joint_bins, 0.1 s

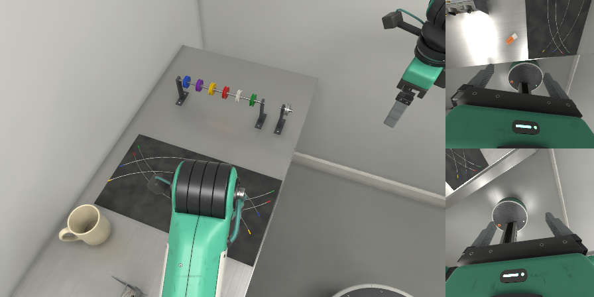R joints 115 50 -74 112 -59 115 -109, 440 -240 338, 0 0 -100, 0 -100 0, 110. L joints 99 37 -69 95 -80 115 -119, 579 196 268, 0 0 -100, 0 -100 0, 110. Torso joints 553. Base. Camera 434 317 858, 37 -40 -84, -78 -62 -4

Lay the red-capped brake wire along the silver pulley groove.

128 128 128 128 128 128 128 255 128 128 128 128 128 128 128 255 128 128 128 128
